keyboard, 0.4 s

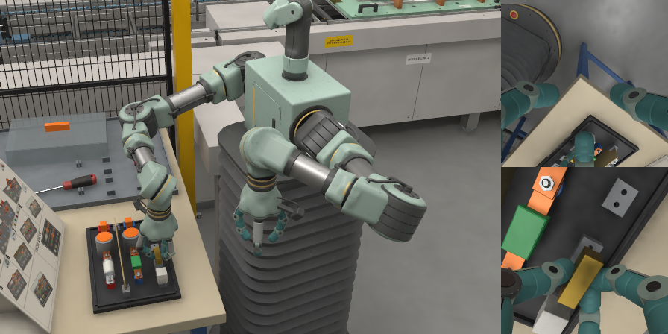R -213 1105 1231, -6 99 9, 96 4 26, 9, tips 0 -18 146, 5 8 143, -5 9 143. L 40 870 1020, 0 100 1, -9 1 -100, 48, tips 0 32 146, 28 -16 146, -28 -16 147. Base. Camera 2027, 1 56 83, 100 -3 0

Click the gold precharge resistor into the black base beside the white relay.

R> d1 f5
